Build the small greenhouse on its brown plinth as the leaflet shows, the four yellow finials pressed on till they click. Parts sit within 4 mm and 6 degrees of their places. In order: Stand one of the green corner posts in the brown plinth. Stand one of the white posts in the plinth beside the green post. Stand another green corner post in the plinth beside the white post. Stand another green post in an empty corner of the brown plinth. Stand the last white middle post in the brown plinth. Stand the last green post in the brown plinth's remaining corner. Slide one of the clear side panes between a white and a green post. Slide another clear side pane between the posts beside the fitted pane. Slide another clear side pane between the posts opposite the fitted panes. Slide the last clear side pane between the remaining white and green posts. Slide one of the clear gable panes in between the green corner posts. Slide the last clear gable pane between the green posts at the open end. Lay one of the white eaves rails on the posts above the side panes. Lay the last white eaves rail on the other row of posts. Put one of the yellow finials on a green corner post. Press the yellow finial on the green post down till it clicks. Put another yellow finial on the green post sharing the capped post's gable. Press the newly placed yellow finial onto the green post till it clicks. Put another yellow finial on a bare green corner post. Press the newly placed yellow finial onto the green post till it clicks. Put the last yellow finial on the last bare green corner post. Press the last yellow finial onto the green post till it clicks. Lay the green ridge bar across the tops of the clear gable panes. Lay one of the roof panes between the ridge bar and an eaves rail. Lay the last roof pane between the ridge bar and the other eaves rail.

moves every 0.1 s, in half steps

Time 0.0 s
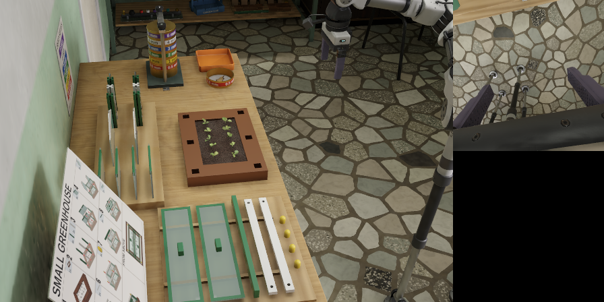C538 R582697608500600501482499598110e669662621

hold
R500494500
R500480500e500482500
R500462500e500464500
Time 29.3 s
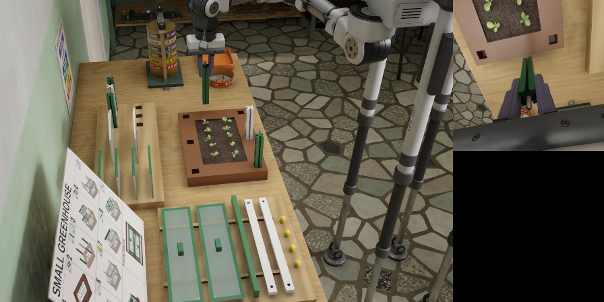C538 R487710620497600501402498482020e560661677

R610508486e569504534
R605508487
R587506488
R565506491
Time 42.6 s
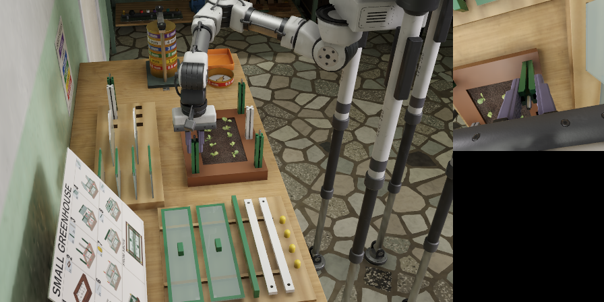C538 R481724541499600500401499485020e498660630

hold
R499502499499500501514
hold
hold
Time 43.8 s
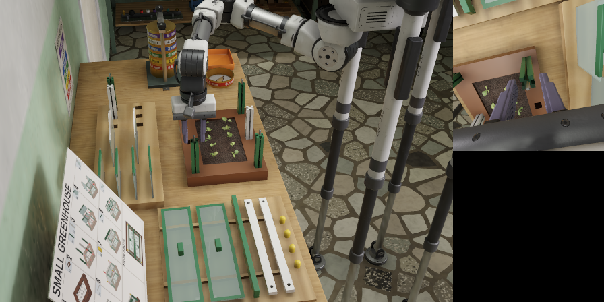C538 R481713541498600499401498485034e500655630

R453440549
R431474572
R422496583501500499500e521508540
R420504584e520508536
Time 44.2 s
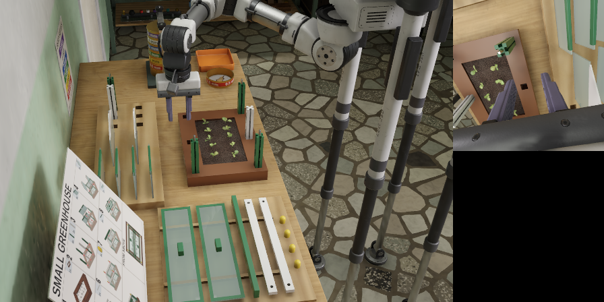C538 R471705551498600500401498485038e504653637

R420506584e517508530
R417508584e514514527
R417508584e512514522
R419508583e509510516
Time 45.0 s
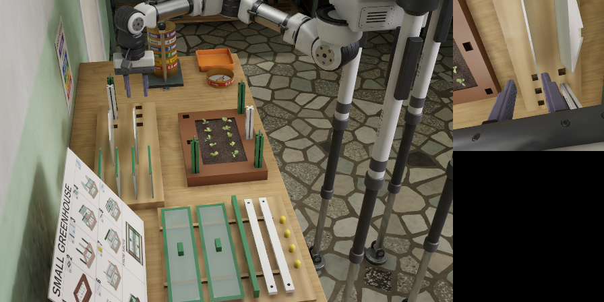C538 R436707587499600500401499485038e507659644

R419508583e487504482
R420506582e484504477
R423508579e480508469
R432506568e479506465
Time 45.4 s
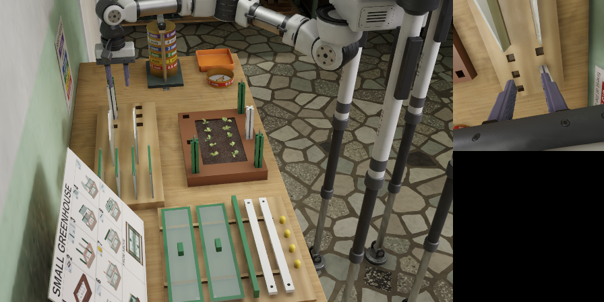C538 R420709604499600500401499485038e503660639

R447504552
R466502531
hold
R496500501
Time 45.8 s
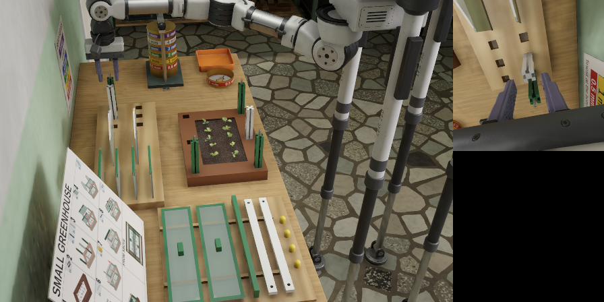C538 R413709611499600500401499485038e500661634

hold
hold
R500518500
R500536500
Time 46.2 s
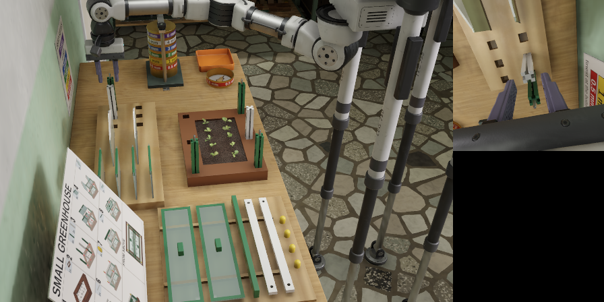C538 R412711611499600501401499484038e500661634

R500552500
R500554500
R500552500
R500540500
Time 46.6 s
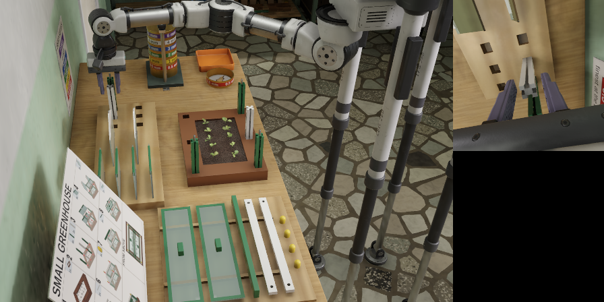C538 R412722611499600501401499485038e500667635

R499524499
hold
R500500500
R500498500500500500462
hold
R500500500
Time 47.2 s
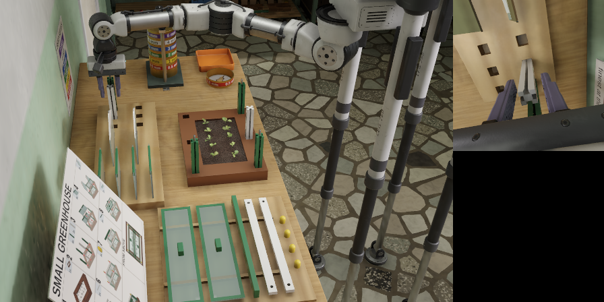C538 R412724611499600501401499485037e500669635

hold
hold
hold
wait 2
R500478500e503482500
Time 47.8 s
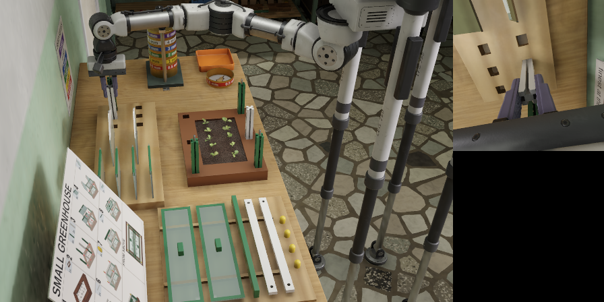C538 R412724611499600500401499485020e500669635

R501452499e500466497
R510422499
R526414495
R558436490500496500500
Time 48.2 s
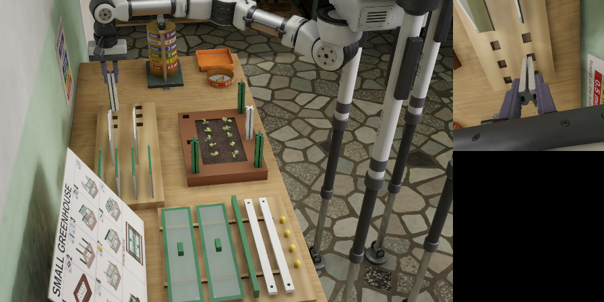C538 R416709611498600501401498484020e502661636

R590470482e554480576
R610496480499496499500e564490585
R614504476499498499500e563492575
R612510468e557500562
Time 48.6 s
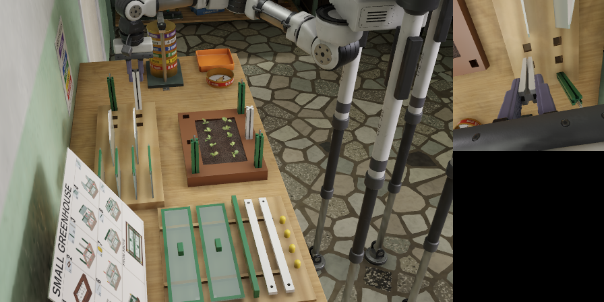C538 R437708606498600501402498482020e513658652

R609512459e546504547
R603510446e537500534
R596510436e525496521
R589510426
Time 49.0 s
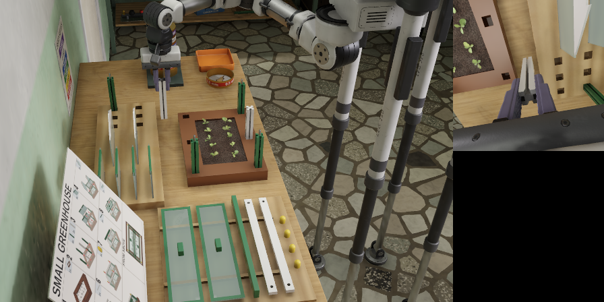C538 R457710596498600501402498482020e521658660

R583510418
R576510417
R568510421e482494484
R555508436
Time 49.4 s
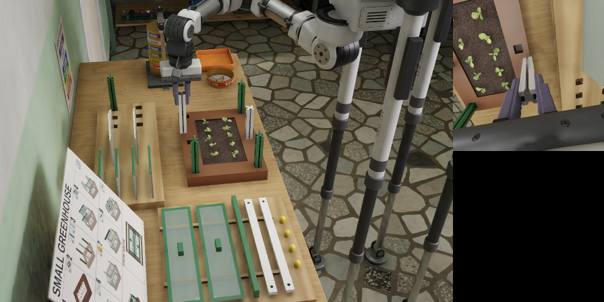C538 R472712580498600501402498482020e519658658

R540504455
R522502477
hold
R501500499
hold
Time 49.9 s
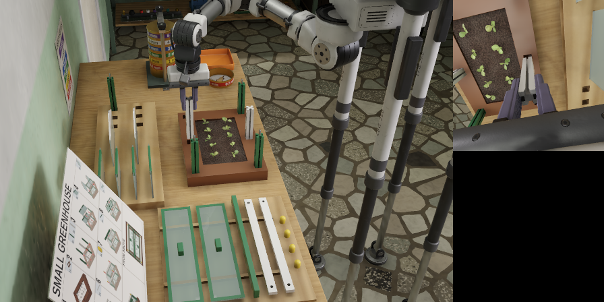C538 R476712575498600500402499482020e518657656

hold
R500510500500504500500
R500520500500506500500
R500524500500506500500
R499520499
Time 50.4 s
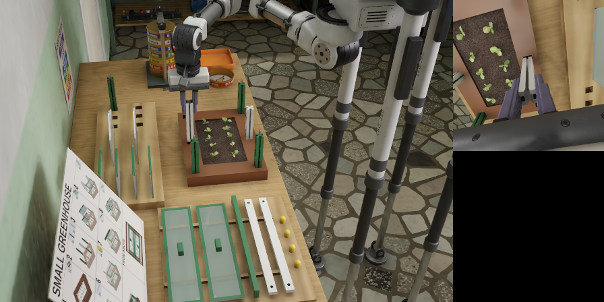C538 R476715575499600500401499485020e517659656

R500516500
R500516500
R499522501
R499528499500500503500e500506500
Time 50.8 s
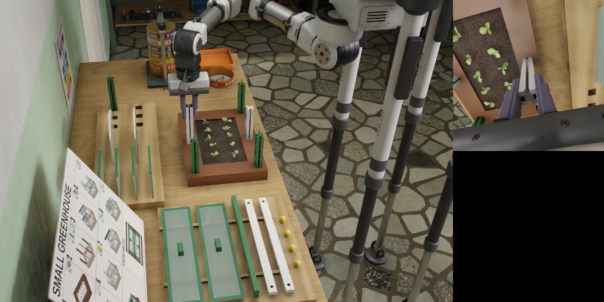C538 R476719575498600500401499485020e517661656

R499530499
R499526499
R497516500
hold
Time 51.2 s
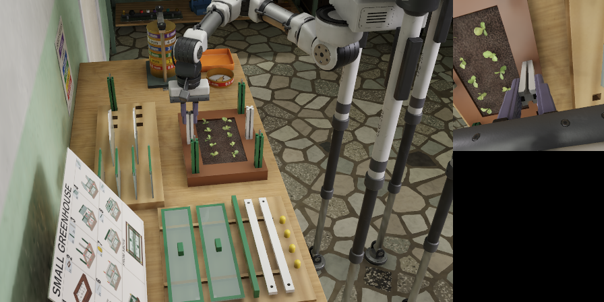C538 R476724575498600501401498485020e517662656

hold
R499502499500500503514
hold
hold
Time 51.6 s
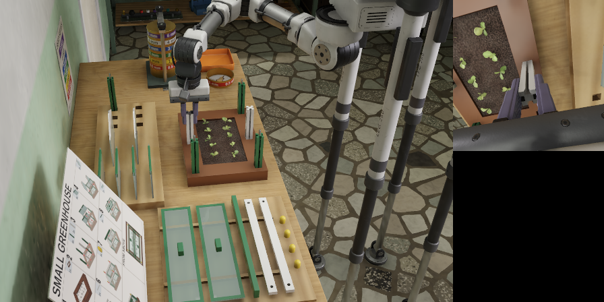C538 R476724575498600501401498485020e517662656

hold
hold
R500500500499500501500
R501486501
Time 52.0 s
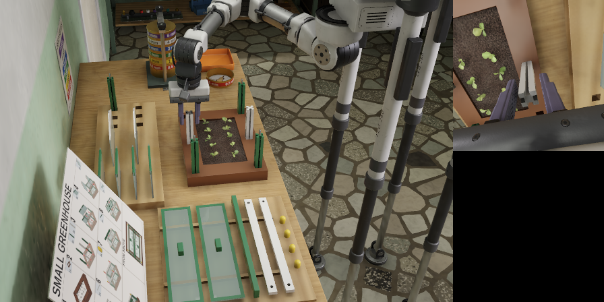C538 R476724575497600500401497485034e517663656

R501462501
R493438507
R480422516e507462499
R456434532500500497504e507470502
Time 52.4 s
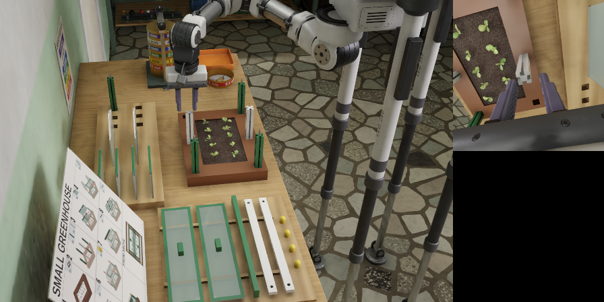C538 R473711577497600500401497485034e518658657

R429464552e504486502
R411492566e500504500
R404502572e494510497
R405502571e490508493
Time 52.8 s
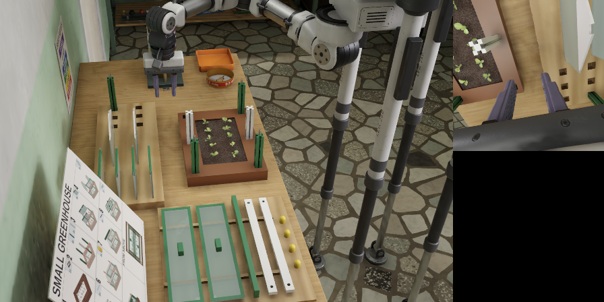C538 R456709590499600500401499485038e518657657

R404502572
R404504572
R402502571
R402502571e466504466
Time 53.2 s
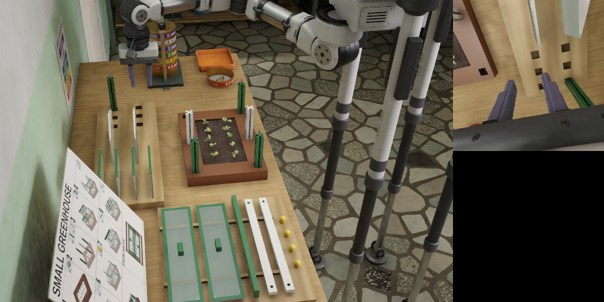C538 R436709605499600500401499485038e514659653

R402502571e462502459
R405502571e458502452
R407504570e454506442
R417502560
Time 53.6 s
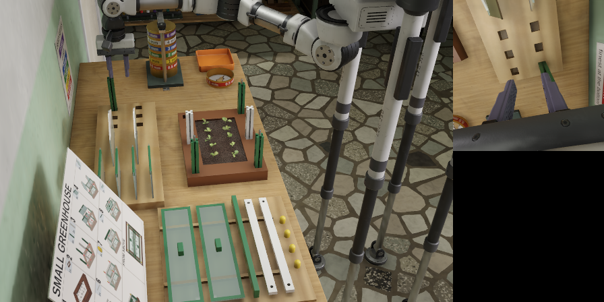C538 R418709619499600500401499485038e506660643

R436500545
R461500528
R481502512
hold
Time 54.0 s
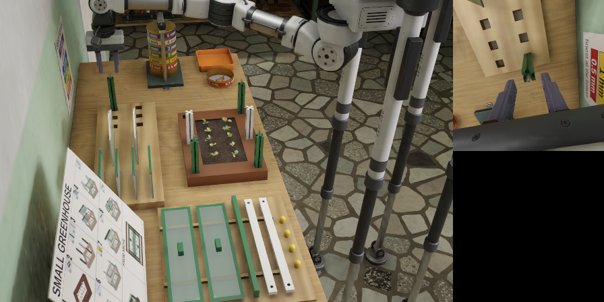C538 R411709624499600500401499485038e501661634

hold
R500500500
R499502501
R499516501
R500536500
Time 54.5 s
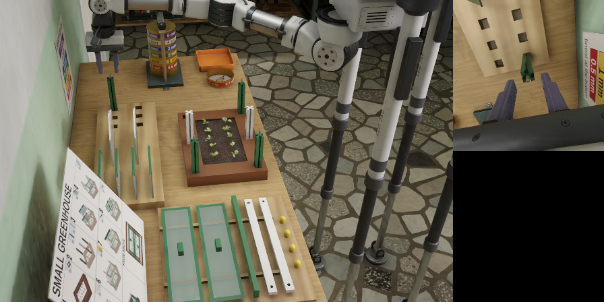C538 R410710624498600500401498485038e501662635

R500552500
R500556500
R500550500
R500540500e500512503
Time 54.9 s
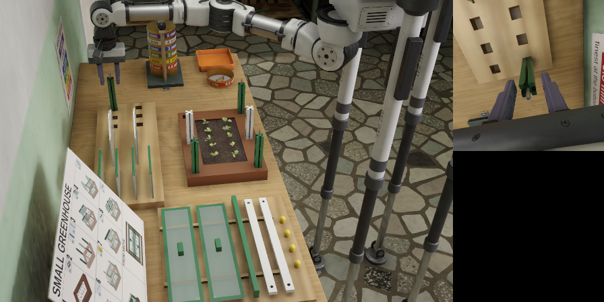C538 R410721624498600500401499485038e501667636

R500524500e499506501
hold
hold
R500500500500498500462
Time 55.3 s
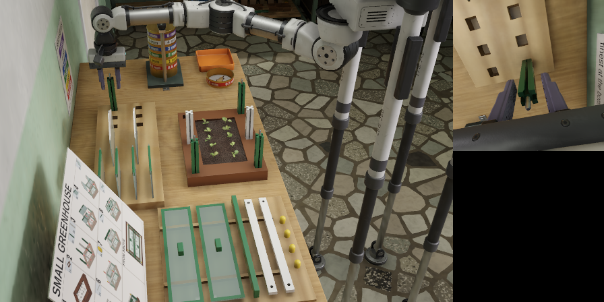C538 R410724624498600500401499485038e501668636

hold
R500498500500500500500
hold
hold
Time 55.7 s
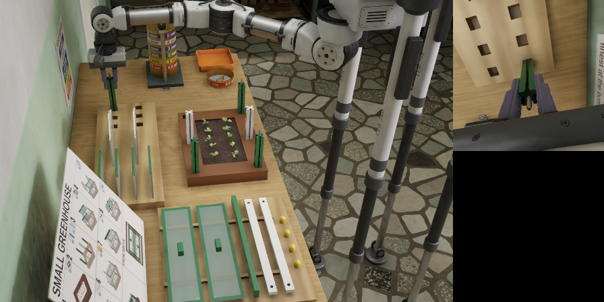C538 R410724624499600500401499485020e501668636

hold
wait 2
R500478500
R500454500
R507424499
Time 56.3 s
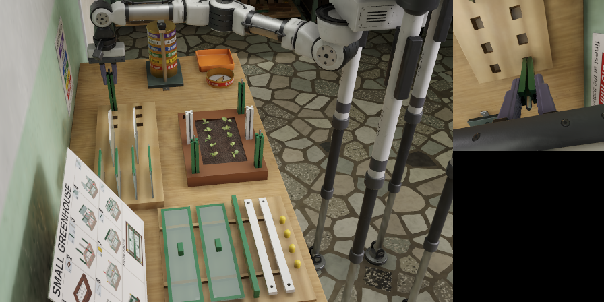C538 R411718624499600500401499485020e501666636

R520416495
R554436488500496500500e539460554
R587470480500494500500e560476583
R607498477e570488591
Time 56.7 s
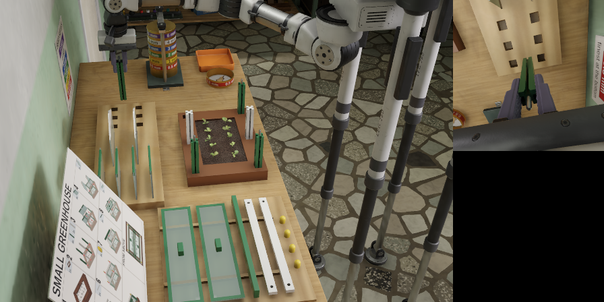C538 R423707621497600501402498482020e508659645

R610506475e572496581
R610512475e565500568
R611512473e567500561
R611512473
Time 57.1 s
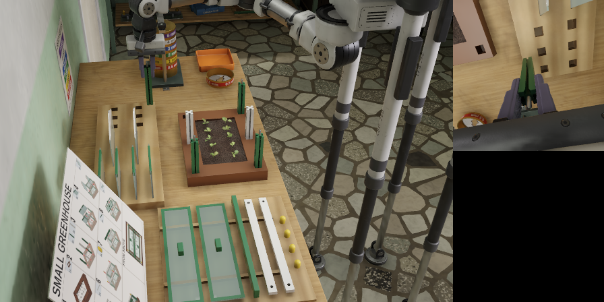C538 R445709616497600501402497482020e522659660

R609512473
R604512475
R599512477e552500533
R581508482e540498523
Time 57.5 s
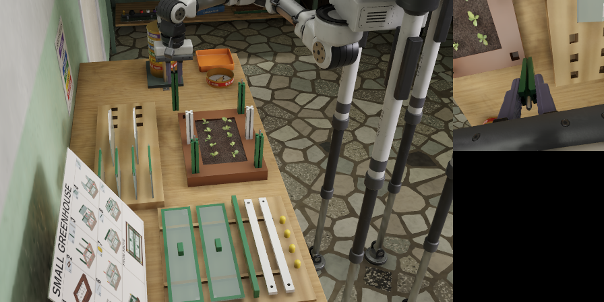C538 R465712612497600501402498482020e534660669

R559506487e531496515
R530504491
R510502496
hold
hold
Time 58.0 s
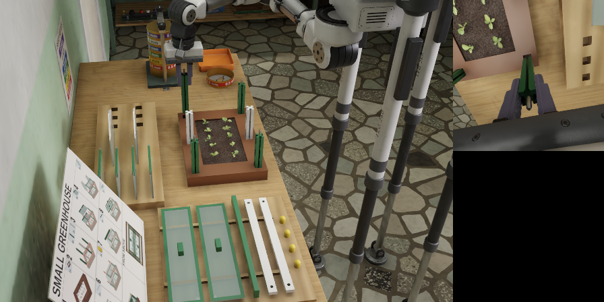C538 R471712610498600501402498482020e538659671

R500510500499502499500
R501520499500504497500
R501524499
R501520499500502500500
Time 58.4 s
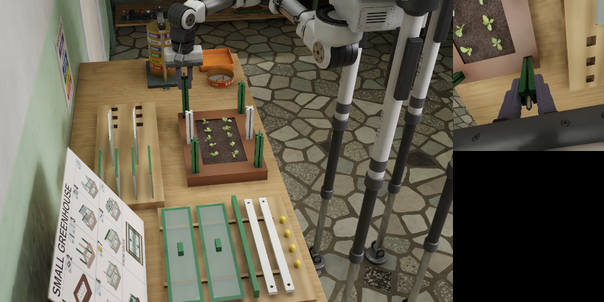C538 R471716610499600501401499484020e538661671

R500516500
R499516501
R499522501
R500528500500500503500
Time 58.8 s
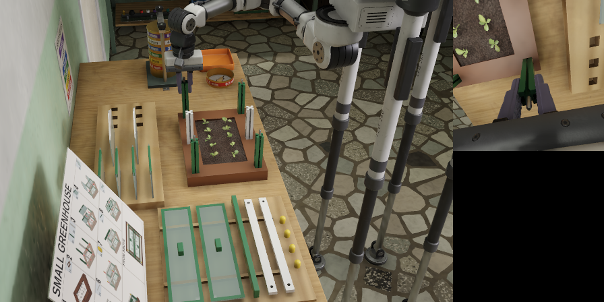C538 R471720610499600500401499485020e538663672

R500530500
R500528500
R499518499
hold
